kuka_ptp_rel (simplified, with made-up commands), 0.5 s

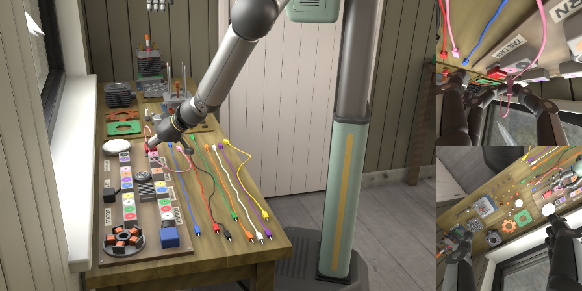R joints 127 -2 -118 79 -69 42 80, 546 39 454, 0 0 -100, 0 100 0, 126, tips 0 -75 145, 23 74 147, 0 74 147, -23 74 147. L joints 40 76 -100 101 16 -4 -20, 481 363 79, 67 -35 -65, 43 90 -4, 6, tips 0 14 145, 23 -81 144, 0 -10 146, -23 -78 145. Torso joints 909. Base. Camera -33 1587 686, 22 -88 -43, -97 -24 -1

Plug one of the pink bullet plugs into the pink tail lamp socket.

L: PTP_REL {A1 -0.79, A2 -1.45, A3 0.01, A4 -2.03, A5 0.53, A6 0.97, A7 0.63}
L: GRIP(0.0)
L: SET_index({index_x 0.0, index_y 3.2, index_z 1.0})
